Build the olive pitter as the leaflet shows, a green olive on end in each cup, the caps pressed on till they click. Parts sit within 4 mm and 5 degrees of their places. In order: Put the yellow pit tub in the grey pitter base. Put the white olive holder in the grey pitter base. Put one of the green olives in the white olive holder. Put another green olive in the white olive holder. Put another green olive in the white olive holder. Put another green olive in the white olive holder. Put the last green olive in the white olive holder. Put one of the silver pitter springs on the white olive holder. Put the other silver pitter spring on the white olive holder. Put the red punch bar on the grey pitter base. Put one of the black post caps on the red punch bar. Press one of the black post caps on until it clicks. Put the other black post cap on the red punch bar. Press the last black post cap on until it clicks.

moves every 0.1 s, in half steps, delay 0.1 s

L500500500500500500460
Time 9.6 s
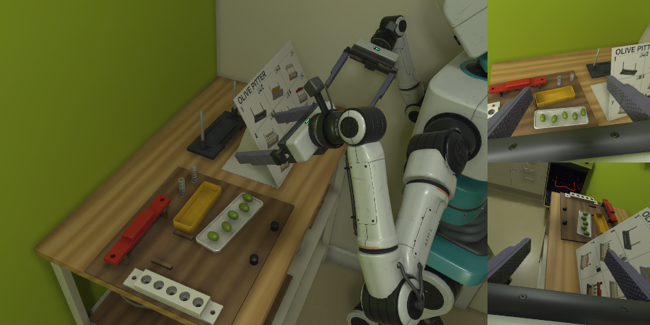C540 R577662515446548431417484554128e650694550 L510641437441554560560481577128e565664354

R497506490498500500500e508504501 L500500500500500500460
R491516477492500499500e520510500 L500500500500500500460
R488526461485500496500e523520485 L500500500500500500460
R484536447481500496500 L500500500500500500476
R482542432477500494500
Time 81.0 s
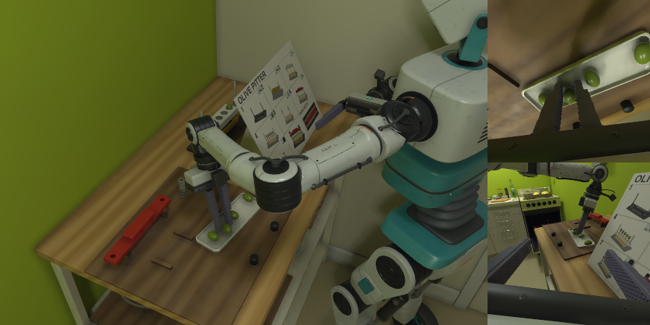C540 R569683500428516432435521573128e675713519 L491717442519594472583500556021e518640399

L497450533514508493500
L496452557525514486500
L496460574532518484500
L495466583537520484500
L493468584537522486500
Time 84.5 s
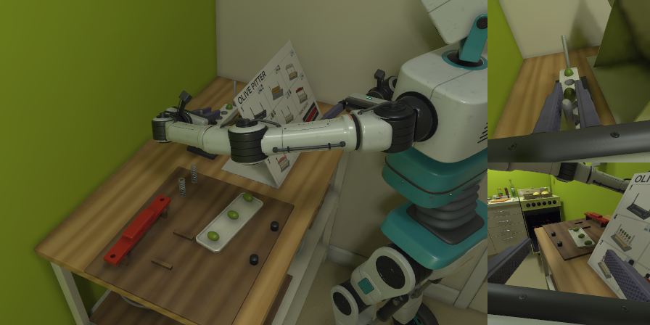C540 R569683500428516432435521573128e675713519 L481695541545534583588501452021e505646440

L502524499
L500522500
L499516498
hold
hold
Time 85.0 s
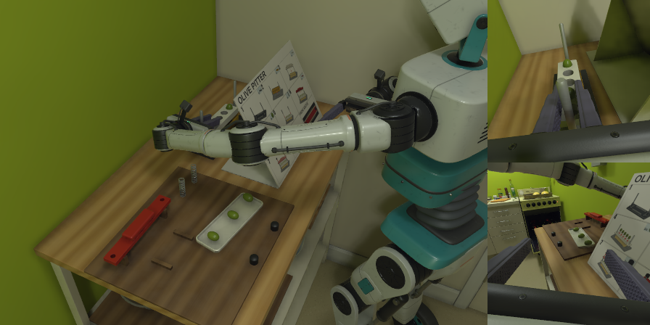C540 R569683500428516432435521573128e675713519 L481700541545534583588501452021e506649442

L499504498498500501508
hold
hold
hold
hold
L500502500
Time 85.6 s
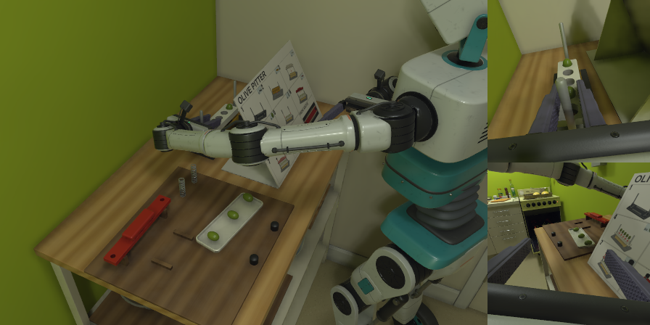C540 R569683500428516432435521573128e675713519 L481701541544534583588501452029e506649442

L500490500
L500470500
L498444501496500501500
L501426502491498503500
L501422504481494505500
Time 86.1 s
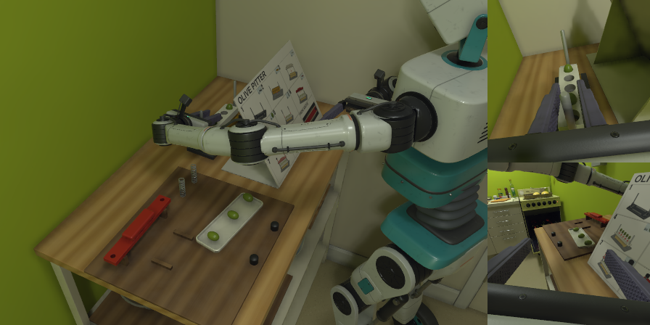C540 R569683500428516432435521573128e675713519 L481694541544535582588501452029e505646440

L503430503471492509500
L501450504461488515500
L502474506453484517500e502434506
L500502504451482518500e505438519
L499534503455482517500
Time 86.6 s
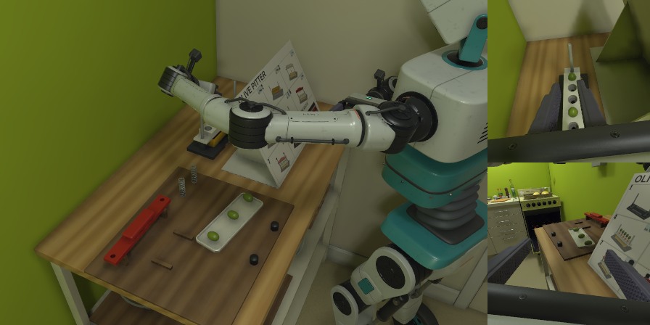C540 R569683500428516432435521573128e675713519 L481679542531563571592497461029e505629435

L496554501461482515500
L496556501469486514500
L500548500478490510500
L500540500488494507500
L500528500494498502500e498512507
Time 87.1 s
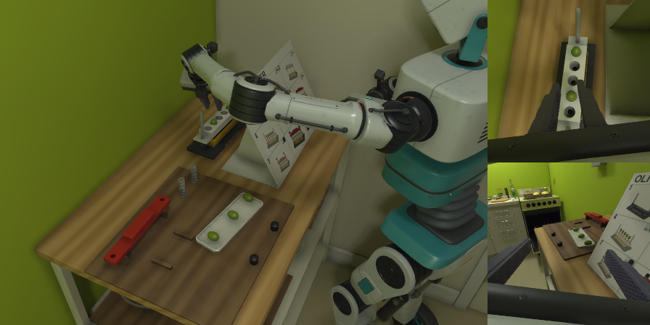C540 R569683500428516432435521573128e675713519 L481691542512587548597500476029e506621443

hold
L499502498
L500500500500500500500
L500500500
L500508500
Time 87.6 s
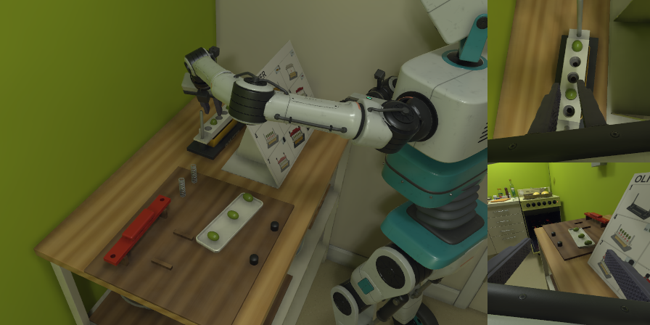C540 R569683500428516432435521573128e675713519 L481694542511588546597500477029e506623445

L503522501
L503532501
L501530502
L500520500
L500508500
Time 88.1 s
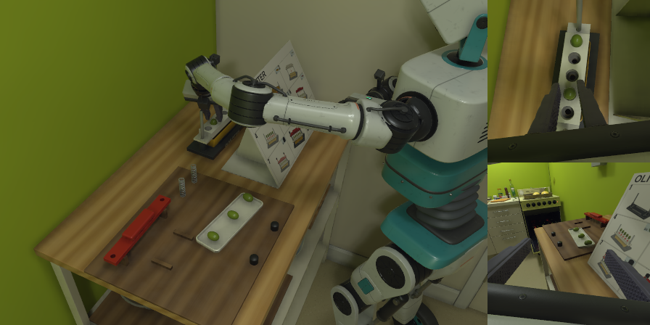C540 R569683500428516432435521573128e675713519 L481701543511588546597500477029e505625445

hold
hold
L500500500500500500497
L500500500500500500496
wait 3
L500500500500500500497
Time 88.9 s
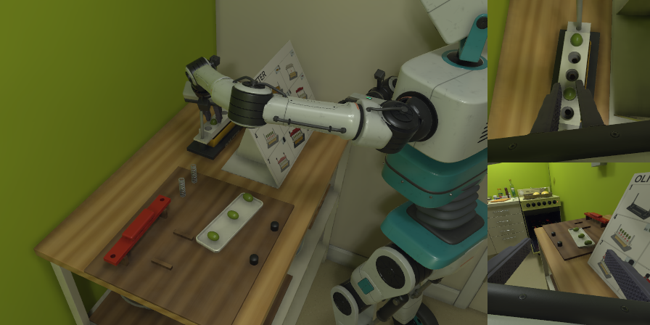C540 R569683500428516432435521573128e675713519 L481701543511588546597500477025e505625445

hold
L500500500500500500497
hold
hold
L500488500
